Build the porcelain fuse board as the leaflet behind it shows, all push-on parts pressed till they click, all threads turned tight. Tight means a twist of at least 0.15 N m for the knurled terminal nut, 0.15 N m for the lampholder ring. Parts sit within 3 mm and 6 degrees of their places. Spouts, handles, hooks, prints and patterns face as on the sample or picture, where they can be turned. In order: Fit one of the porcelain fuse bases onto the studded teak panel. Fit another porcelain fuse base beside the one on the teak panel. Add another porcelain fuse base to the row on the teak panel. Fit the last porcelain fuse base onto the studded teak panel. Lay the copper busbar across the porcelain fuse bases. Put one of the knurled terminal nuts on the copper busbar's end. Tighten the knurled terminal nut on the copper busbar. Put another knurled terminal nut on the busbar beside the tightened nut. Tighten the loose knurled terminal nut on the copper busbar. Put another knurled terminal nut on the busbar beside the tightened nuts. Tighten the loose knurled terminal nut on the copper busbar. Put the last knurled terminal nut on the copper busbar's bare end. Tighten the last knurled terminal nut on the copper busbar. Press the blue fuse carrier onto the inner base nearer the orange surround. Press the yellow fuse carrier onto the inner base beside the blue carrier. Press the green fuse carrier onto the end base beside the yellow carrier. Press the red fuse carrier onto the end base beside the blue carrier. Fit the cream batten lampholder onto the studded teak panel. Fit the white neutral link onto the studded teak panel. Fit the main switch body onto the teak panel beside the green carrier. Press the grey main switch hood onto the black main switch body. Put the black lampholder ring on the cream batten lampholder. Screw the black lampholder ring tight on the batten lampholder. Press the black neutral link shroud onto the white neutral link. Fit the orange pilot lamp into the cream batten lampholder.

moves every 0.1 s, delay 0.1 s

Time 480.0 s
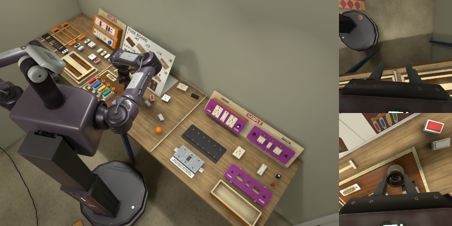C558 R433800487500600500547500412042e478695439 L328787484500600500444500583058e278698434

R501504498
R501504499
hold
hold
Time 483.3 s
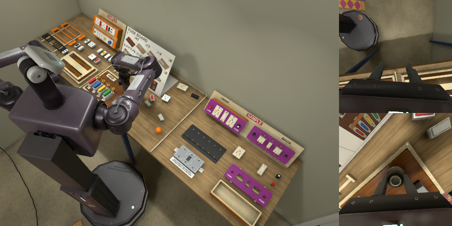C558 R433806487500600501501501400042e479702438 L328787484500600500444500583058e278698435

R502505497499556500500
R502505497499556500500
R502505497500556500500
R502504498500556499500
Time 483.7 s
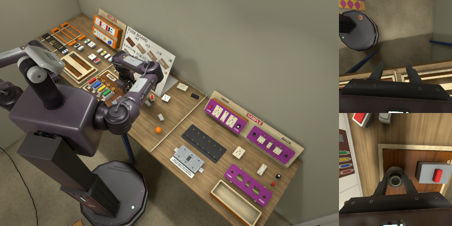C558 R433806486500600500427500432042e481709437 L328787484500600500444500583058e278698435

R502504498499555500500
R502504498500556500500e498512499
R502504498500556500500e497505501
R502504498499556500500e496505501
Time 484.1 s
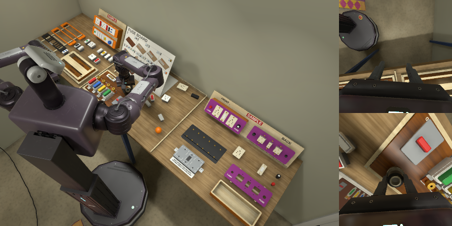C558 R433806486500600500400500508042e482713436 L328787484500600500444500583058e278698435

R502504498499554500500e497502501
R503504498500541500500e498502501
R503504498500527500500
R503504498499520500500
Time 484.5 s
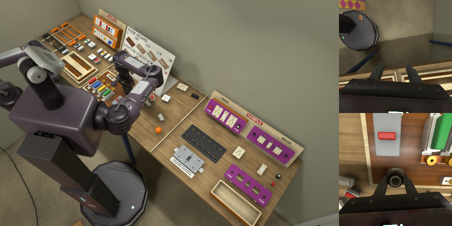C558 R433806486500600500423500564042e482713436 L328787484500600500444500583058e278698435

R503504498499519500500e497500501
R503504498500519500500e497497502
R503504498500521500500e498500501
R503504498500534500500e498504500
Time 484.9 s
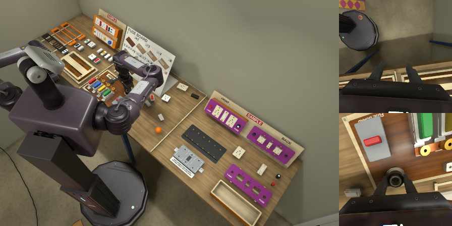C558 R433806486500600500444500583042e482713436 L328787484500600500444500583058e278698435

R503504498500546500500e498504500
R503504498500539500500e499506499
R503504497500527500500e499504500
R503504497500521500500e498501501
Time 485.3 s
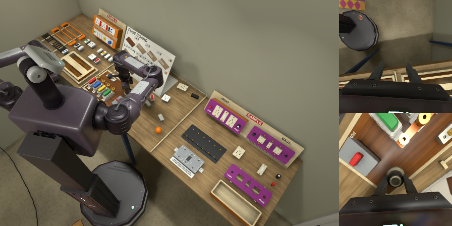C558 R433806487500600500495500600042e482714436 L328787484500600500444500583058e278698435

R503504497500519500500e498499501
R503504497500519500500e498501501
R503504497500521500500
R503504497500534500500e498505500
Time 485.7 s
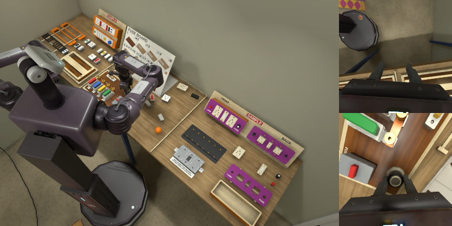C558 R433806487500600500524500597042e482713436 L328787484500600500444500583058e278698435

R503504497500545500500e498504500
R503504497500539500500e498505500
R503503497500527500500e499506499
R503503497500521500500e499501500
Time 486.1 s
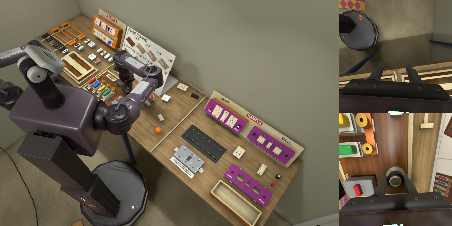C558 R433806487500600500571500571042e482714436 L328787484500600500444500583058e278698435

R503503497500519500500e498496502
R503503497500518500500
R503503497500521500500
R503503497500535500500e498503500
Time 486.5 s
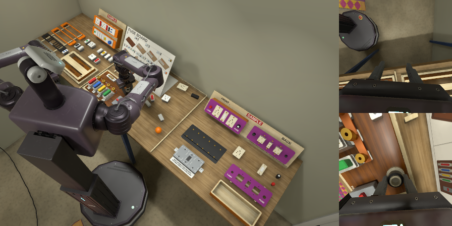C558 R433806487500600500588500547042e482714436 L328787484500600500444500583058e278698434

R503503497500546500500e498503500
R503503497500539500500
R502503496500526500500
R502503496500520500500
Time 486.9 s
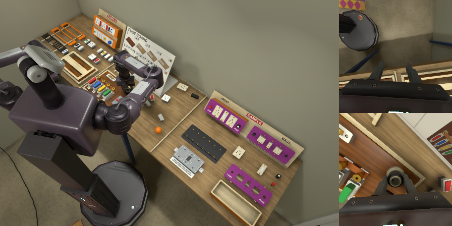C558 R433806487500600500600500495042e482715435 L328787484500600500444500583058e278698435

R502503496500519500500
R502503496500519500500
R502503497500518500510
R502501497500511500508
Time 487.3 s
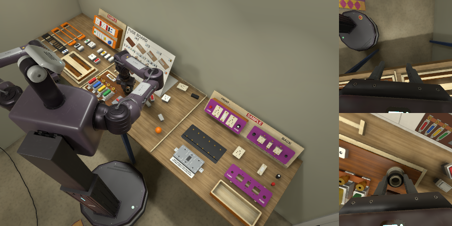C558 R433806487500600500595500468042e482717435 L328787484500600500444500583058e278698435

R502500497
hold
hold
hold
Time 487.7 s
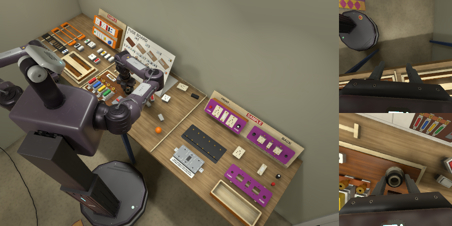C558 R434806486500600500594500465050e483717435 L329787484500600500444500583058e278698435

hold
hold
hold
R501499499
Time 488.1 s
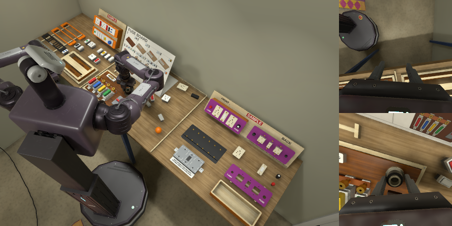C558 R434806486500600500594500465050e482717435 L328787484500600500444500583058e278698434

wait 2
R500499499500475500500e497489504
R500499499500450500500e494478508
R500499499500442500500
R501499498500441500500e495484505
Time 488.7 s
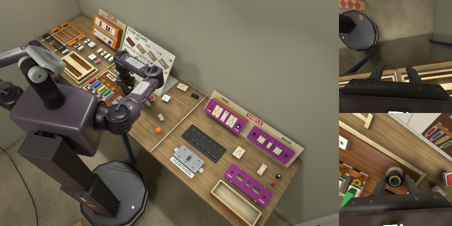C558 R433806487500600500599500512050e481711437 L328787484500600500444500583058e278698434

R501500498500440500500
R501499499501441500500e494484504
R501499499501441500500
R501499499500440500500
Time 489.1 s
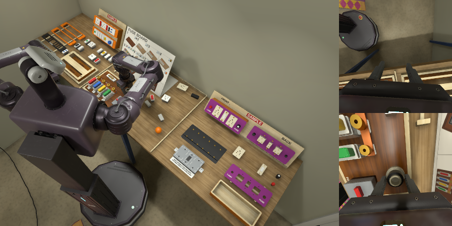C558 R434806486500600500562500579050e480706438 L328786484500600500444500583058e278698434

R500500498499441500500
R500499499500441500500
R501499499500441500500
R501499498500441500500
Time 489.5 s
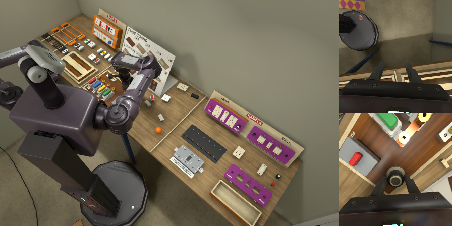C558 R433806486500600500477500597050e478700439 L328787484500600500444500583058e278698434

R501499498500441501500
R501499499500441501500
R501499499501441500500e492492502
R501499498501440500500e497500501
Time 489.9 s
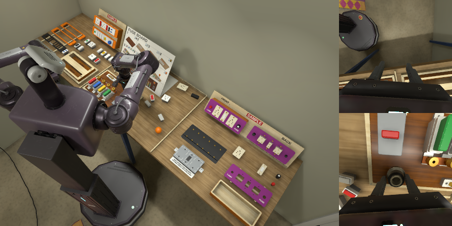C558 R434806486500600499405500532050e474692440 L328787484500600500444500583058e278698434

R501499499500441500500e498502501
R501500499500441500500e498503501
R500500499500441500500e498503501
R501499498500440500500e497502501
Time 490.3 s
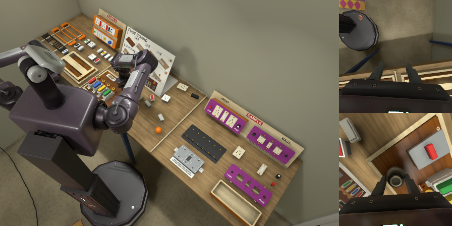C558 R434806486500600500416500446050e474693440 L328787484500600500444500583058e278698434

R501499499500440500500e497501501
R501499499500445500500e497500501
R501499499500466501500
R501499499500488501500
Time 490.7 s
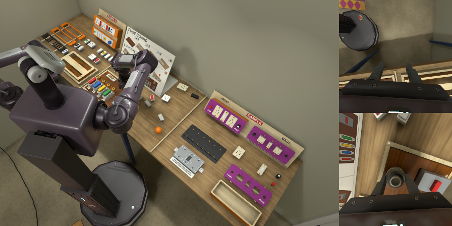C558 R434806486501600500482500402050e474692440 L328787484500600500444500583058e278698434

R501500498500498500500
hold
hold
hold
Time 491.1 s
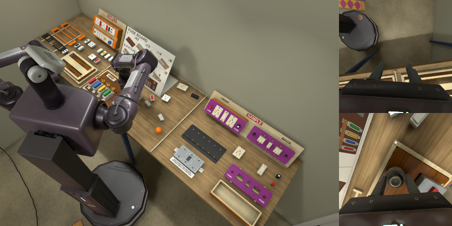C558 R434806486500600500487500401050e473692440 L328787484500600500444500583058e278698434

R501499499500500500460
R501499499500500500460
R501499499500500500460
hold
R500499498500500500460
R500499498500500500490
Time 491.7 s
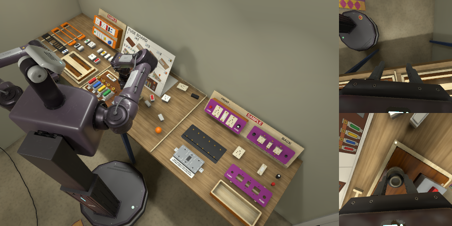C558 R434806486500600500487500401043e473692440 L328787484500600500444500583058e278698434

R500499498500500500490
R500499498500500500490
R500501498500504500500e503507500
R501503498500512500500e506515500
R501504497500526500500
R501504497500542500500
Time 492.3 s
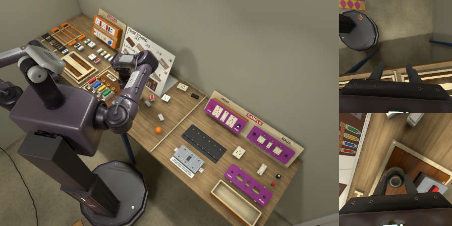C558 R434806486501600500474500403043e475696440 L328786484500600500444500583058e278698435

R501504498500552500500
R501504498500555500500
R501504498500556500500
R501504498500556500500e503516498
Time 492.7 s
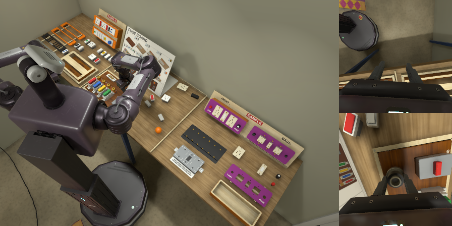C558 R433806486500600499415500448043e479703438 L328787484500600500444500583058e278698435

R502504498500556500500e503515498
R502504499500556500500e502516498
R502504499500548500500
R503504498500533500500
